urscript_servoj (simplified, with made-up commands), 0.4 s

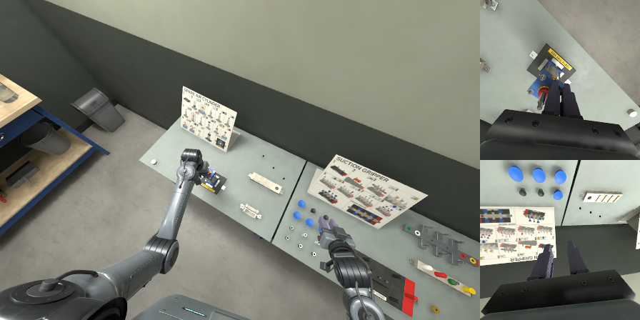R joints -38 12 11 136 -20 -51 26, 363 -300 314, 71 0 -71, 0 100 -1, 30. L joints 6 1 5 88 4 -94 6, 467 294 173, 0 0 -100, -27 96 0, 9. Torso joints 700. Base. Head 15 64. Camera 220 16 992, 42 11 -90, 26 -97 0
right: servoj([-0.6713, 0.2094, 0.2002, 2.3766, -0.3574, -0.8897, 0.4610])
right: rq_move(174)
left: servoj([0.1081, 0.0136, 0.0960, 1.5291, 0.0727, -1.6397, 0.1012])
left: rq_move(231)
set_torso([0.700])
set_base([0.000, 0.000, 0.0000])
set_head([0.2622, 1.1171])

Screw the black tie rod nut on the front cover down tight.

left: servoj([0.1291, 0.0024, 0.2205, 1.5062, -0.3792, -1.6342, -0.5276])
left: rq_move(238)
set_head([0.2638, 1.1173])
